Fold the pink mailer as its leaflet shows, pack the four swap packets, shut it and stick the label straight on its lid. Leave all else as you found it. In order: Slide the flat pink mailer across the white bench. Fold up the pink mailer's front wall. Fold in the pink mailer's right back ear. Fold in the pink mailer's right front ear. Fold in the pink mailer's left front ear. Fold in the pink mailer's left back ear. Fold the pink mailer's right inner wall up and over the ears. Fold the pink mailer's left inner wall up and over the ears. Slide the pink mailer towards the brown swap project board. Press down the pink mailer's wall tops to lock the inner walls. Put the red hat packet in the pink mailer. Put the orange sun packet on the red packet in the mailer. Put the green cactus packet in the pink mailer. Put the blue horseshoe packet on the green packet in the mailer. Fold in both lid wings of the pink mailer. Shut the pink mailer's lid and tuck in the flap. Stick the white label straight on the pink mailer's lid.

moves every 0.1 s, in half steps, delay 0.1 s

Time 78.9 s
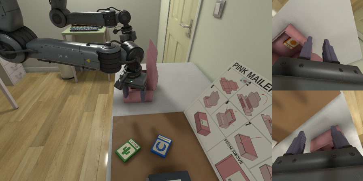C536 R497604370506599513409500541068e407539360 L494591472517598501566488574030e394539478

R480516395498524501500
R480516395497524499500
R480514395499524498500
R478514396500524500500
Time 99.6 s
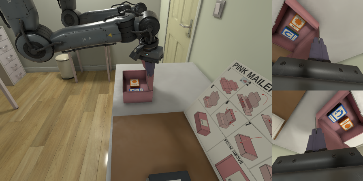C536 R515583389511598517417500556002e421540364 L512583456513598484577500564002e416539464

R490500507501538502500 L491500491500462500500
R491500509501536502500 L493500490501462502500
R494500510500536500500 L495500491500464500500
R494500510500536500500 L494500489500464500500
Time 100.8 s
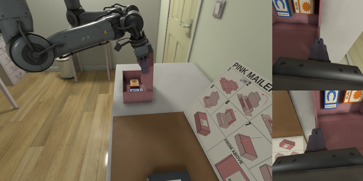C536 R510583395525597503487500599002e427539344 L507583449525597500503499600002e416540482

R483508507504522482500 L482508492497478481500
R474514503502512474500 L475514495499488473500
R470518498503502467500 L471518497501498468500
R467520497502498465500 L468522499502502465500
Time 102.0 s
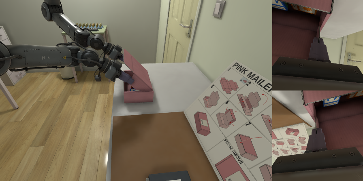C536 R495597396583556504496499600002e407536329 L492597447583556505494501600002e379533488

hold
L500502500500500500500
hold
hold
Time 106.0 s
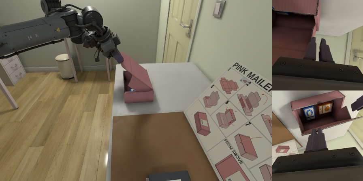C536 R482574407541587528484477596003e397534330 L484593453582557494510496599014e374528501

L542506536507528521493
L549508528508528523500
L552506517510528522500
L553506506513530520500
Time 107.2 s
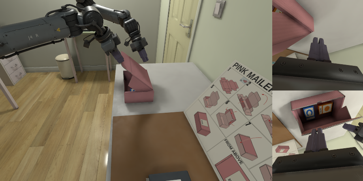C536 R482574407541587528484477596003e397534330 L518597456540589477572485568003e422529516

L535512454519530510500
L525516441520530508500
L517520430522530507500
L509522423522530504500
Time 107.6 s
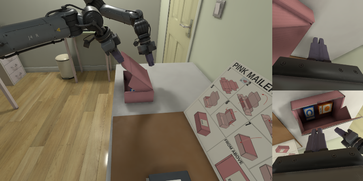C536 R482574407541587528484477596003e397534330 L524600444529594483586482547003e440529505

L506522418522530502500
L505522416522528502500
L507522415522528502500
L505522416522530504500
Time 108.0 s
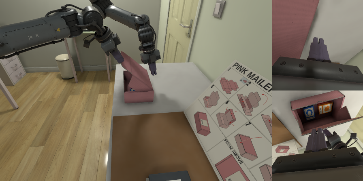C536 R482574407541587528484477596003e397534330 L526605426524597493595478524003e452528490

L499524430520526503500
L485530456512516501500
L476530481
L486516494500502500500
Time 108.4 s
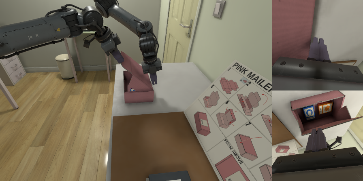C536 R482574407541587528484477596003e397534330 L524611413522597501597478505003e460524474

hold
hold
hold
R496506502499502485500e529498469 L498502501501500488500
R492514502496504471500 L500500500501500477500
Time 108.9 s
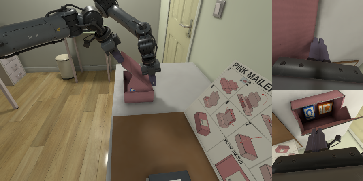C536 R482574407541587528484477596003e397534330 L524612413523597501597477505003e460524474

R487528498494504467500 L497500499501500481500
R485540497493506470500
R489548497495504473500
R496550497496504480500e496496497
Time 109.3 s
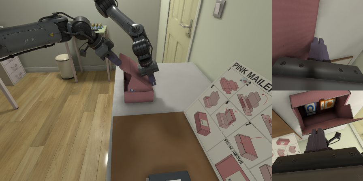C536 R479579407560577523483484597003e398533325 L524612413535594502594465505003e459524479

R504550498498502488500e508502498
R512552501
R518552500
R521548500
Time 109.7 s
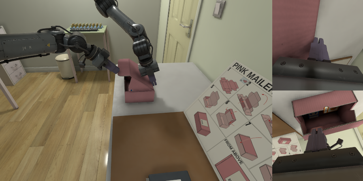C536 R478589407567571521483487598003e398532324 L525612413535594502594465505003e459525479

R525544500
R530540500500500500500 L493502499500500500500
R527534499500500504500 L493502499500500491500
R520528499500500509500 L495500498500502479500
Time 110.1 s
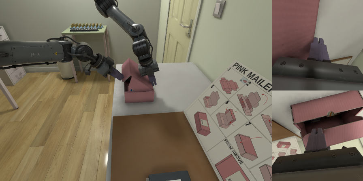C536 R482598407568571521483487598003e402534326 L525612413535594503593465505003e459525479

R512524498499500512500 L495500498500502475500
R505522497498500513500 L495500498499500478500
R501520497499500512500 L495500498501500481500
R497518499498500510500 L495502498501500481500
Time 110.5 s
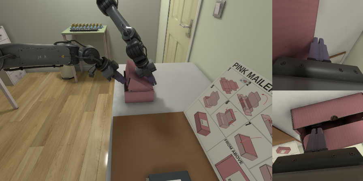C536 R485604407562576521484487598003e404535327 L525611413550586503586450505003e461523483

R497520499 L495502498500502479500
R497520499501500502500 L495502498499502478500
R498512496 L495500498501500477500
L496500500501500477500
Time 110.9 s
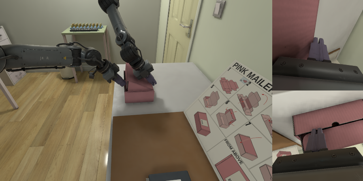C536 R484608407558579521484486598003e405535328 L525610413563578503578437504003e463521484

L496502500500502484500
hold
R504500500
hold
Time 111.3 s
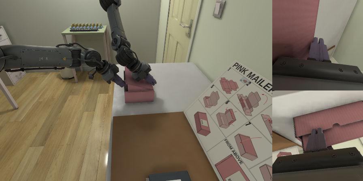C536 R483608407558579521484486598003e404535328 L525610413571570504570429504003e466519482

R502498499499500498500
R494490492496492488500
R485480485495482478500
R488470482495478473500
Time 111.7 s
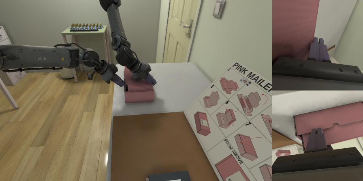C536 R482607406561576522479489597003e404535326 L525610413571570504570429504003e465519482

R495466482493476474500
R500464484493476474500
R501464481495476473500e515478451
R502464483495478473500e517478452
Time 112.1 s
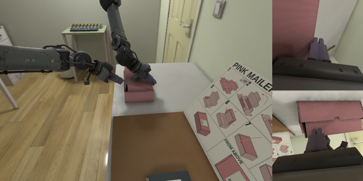C536 R481599402570564531461499592003e404531316 L525610413571570503570429503003e465519482

R514466484493480474500
R546478493496486484500
R572494500499492494500
R555516500
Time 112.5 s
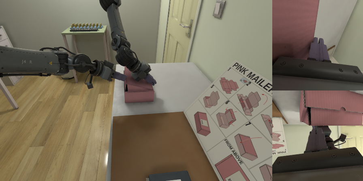C536 R488593400575554538450509586003e409527308 L525610413571570503570429503003e466519482

R513536500500500500500 L495500503500498500500
R491546500 L490476512496492502500
R491544500 L488452520492486506500
R494540501 L489458526487478509500
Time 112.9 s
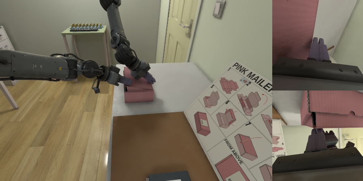C536 R492601400575554538450509586003e413529311 L524606414570571505571430507003e465519484

R496532500 L485482526485472510500
R497528499 L482496526483470511500
R497526499 L483496527484472513500
R498518501 L484496529486472512500
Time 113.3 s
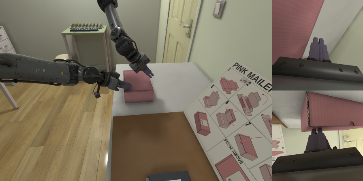C536 R492607400575554538450509586003e413531314 L521602420562578510573438530003e460522492

R496502497498500501535 L483498527483470511500
R488474486494500501500 L483498527483470511500
R479442473490498498500 L483496527484472513500
R465444448483496493500e485462442 L484496525484472513500
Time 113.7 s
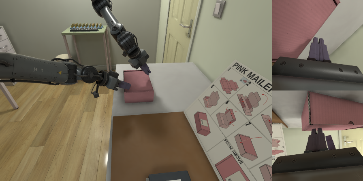C536 R490603398575554537449512585003e412530313 L517601427552585512569450552003e451527496

R451468426476494488500 L484498525486470512500
R449482414473492487500 L483498527486470512500
R455486408473492487500 L485496526483472511500
R473490403472492486500 L485496526483472511500
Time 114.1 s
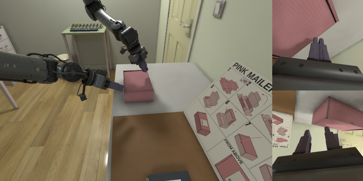C536 R480596382578555532446530579038e408521300 L513600433540591512559464572003e439532497

R488494402472494486500 L483496527486470512500
R503496399470494487500 L485498526486470512500
R509498398471494488500 L485496526483472511500
R512500399474492489500e519460463 L483498527483472511500
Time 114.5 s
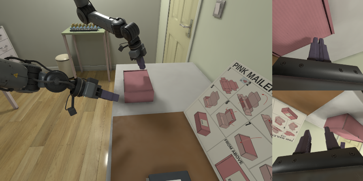C536 R478595360582553524447552567038e407511290 L510600438530595509544478587003e427536493

R512502399474492489500e519462467 L483498527486472512500
R513502398473494487500e515466474 L486496528486470512500
R514500399473494487500 L486496525485472510500
R512502400473494487500 L490500515490484507500
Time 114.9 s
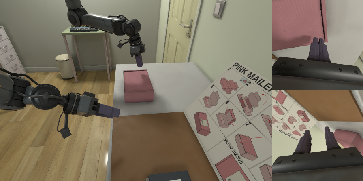C536 R481595337585550518449569551038e410502282 L506599445520598502525493597003e416539486

R512502399473494487500
R512500399474494489500
R514500399474494489500 L501500502
R514500399473492487500
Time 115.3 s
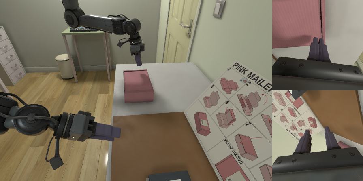C536 R484595315588545513453582533038e412497279 L505599446517599500521496598003e413540482

R512502400473492487500
R512502399471494488500
R512500400473494487500
R512500400474494489500
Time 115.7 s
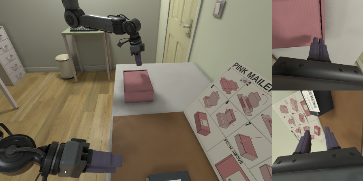C536 R487595293592539510460591512038e413495278 L505599446517598500521496598003e413540482

R511500406475494491500
R507500442483498493500
hold
R499502503500500500500
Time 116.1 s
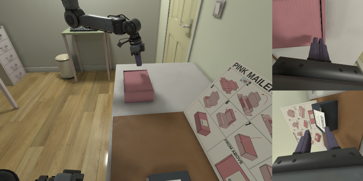C536 R489595277594534508466594497038e412499280 L505599446517598500521496598003e413540482

R500500500
hold
hold
hold
hold
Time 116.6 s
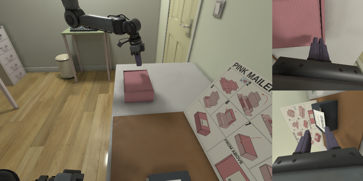C536 R489595277594534508466594497038e412499280 L505599446517598501521496598003e413540482

R499502503
hold
hold
hold
R522522502
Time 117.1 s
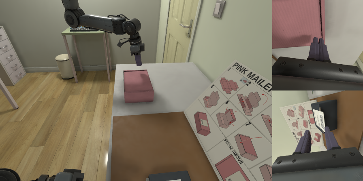C536 R489596278594534508466594497038e412499280 L505599446517598501521496598003e413540482

R543542504
R549536508
R543520504
R538510500
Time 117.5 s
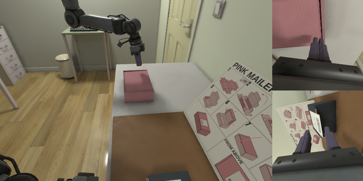C536 R496602279594534508466594497038e415506285 L506599446517598501521496598003e413540482

R535506502
R522502502
hold
R500500500
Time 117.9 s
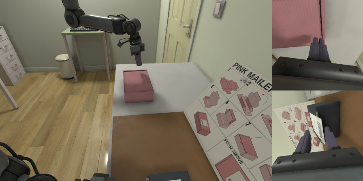C536 R503604279594534508466594497038e418508286 L506599446517598501521496598003e413540482

R500500500500500500462
hold
hold
hold
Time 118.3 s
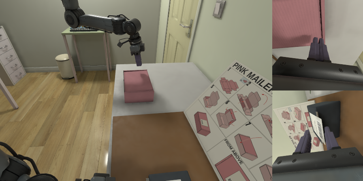C536 R503603279594534508466594497038e418508286 L505599446517598501521496598003e413540482

hold
hold
hold
hold
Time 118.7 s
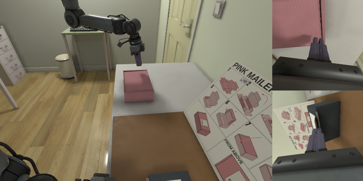C536 R503603279594534508466594497000e418508286 L505599446517598501521496598003e413540482

R500496500
R503480501e508480485
R504462500
R504448500
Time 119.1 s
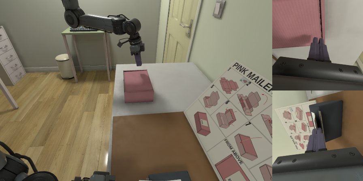C536 R503600279594534508466594497000e418506285 L505599446517598501521496598003e413540482

R502444504
R502446521
R501454545
R497476574
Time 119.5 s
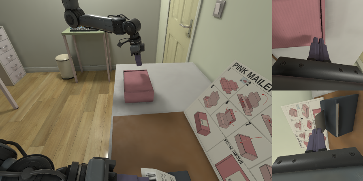C536 R504589282594534508466594497000e419494277 L505599446517598500521496598003e413540482

R496494595
R495504605
R495502605
R494502603
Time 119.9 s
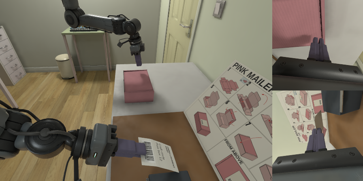C536 R503587302594535508465594497000e419494277 L505599446517598501521496598003e413540482

R494502603
R495502605e496544527
R494502603e496548531
R494502603e493552538
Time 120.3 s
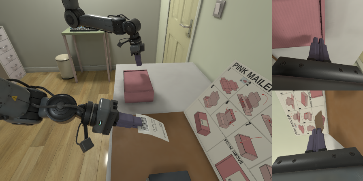C536 R501587325594534508466594497000e417502282 L505599446517598501521496598003e413540482

R492504604e491554543
R494504603502502499500e492556549
R494502603
R495502605500500500500
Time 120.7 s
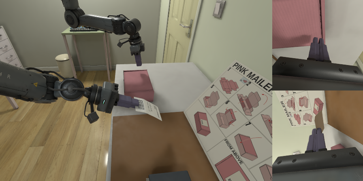C536 R500588348594534507466594498000e415513291 L505599446517598501521496598003e413540482

R492502604
R494502603
R494502603
R495504605
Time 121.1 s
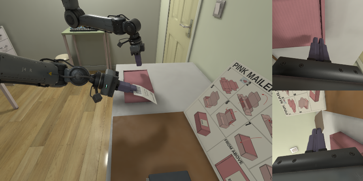C536 R499589371594534507466594498000e413525305 L505599446517598501521496598003e413540482

R494506603e500542584
R494506603e503538587
R494508603e501534590
R494508603e498528594
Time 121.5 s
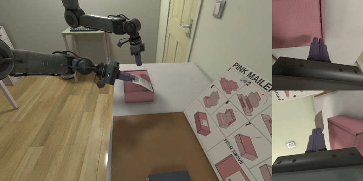C536 R498590394594534507466594498000e413535323 L505599446517598501521496598003e413540482

R494508603e500522598
R494508603e501516599
R496508595e503510594
R497506558e503504560
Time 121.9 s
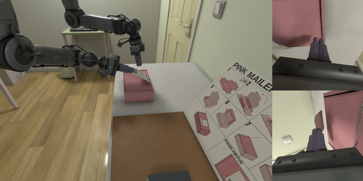C536 R496592417594534507466594498000e413540344 L505599446517598501521496598003e413540482

R499502519
hold
hold
R493522499
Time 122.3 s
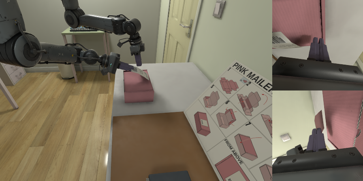C536 R496592421594534507466594498000e413540352 L505599446517598500521496598003e413540482

R487544498 L500500496
R483548498 L502506465500498504500
R483544498 L505512434500498509500
R487542498 L509514416498498510500
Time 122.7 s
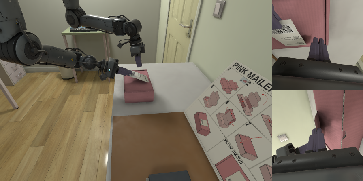C536 R493600421594534507466594498000e412540355 L506600441515599501520496598003e415540481

R490540498 L506516418498498510500
R495524503 L503530430500498509500
L504542448499500507500
R500500500 L503538471
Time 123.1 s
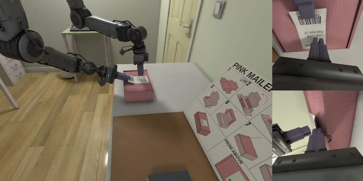C536 R491607421594534507466594498000e411539360 L507606424508600501519498598003e425539472

R500500500500500500510 L500526491
R500500500500500500508 L498512501
hold
hold
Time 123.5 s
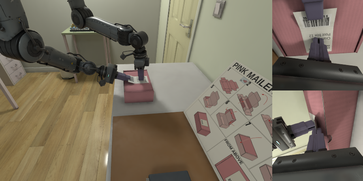C536 R492607421594534507466594498004e411539360 L507609422507600500519499598003e427538468

R496502500
R488498499
R477494499500500500506
R459492495
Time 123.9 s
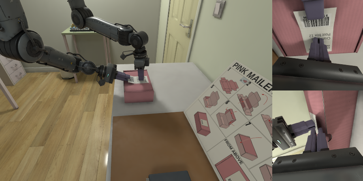C536 R490607421594534507466594498006e411539359 L507609422507600500519499598003e427538468

R446490488 L494506501
R444476459 L475494500
R453464434498502501540e458490418 L453484498
R470462423498500501540e464486412 L447490494
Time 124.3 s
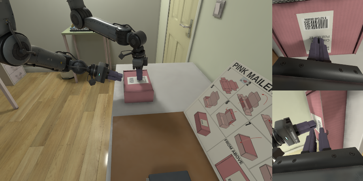C536 R479602415594534507466594498019e404539353 L504608422507600500519498598003e426539469

R490466430500500500533e482486419 L453506498
R502468431 L470518500
R500470432 L489522501
R499470430 L500514500
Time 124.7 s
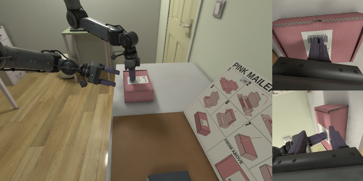C536 R477595400593535507465594497060e399536335 L495610421507600500519498598003e419540473

R497474436e479474439 L501502502500500500540
R499482460e478480467 L498472510501500497540
R498494488 L497440524502500495540
L495440555502500490540
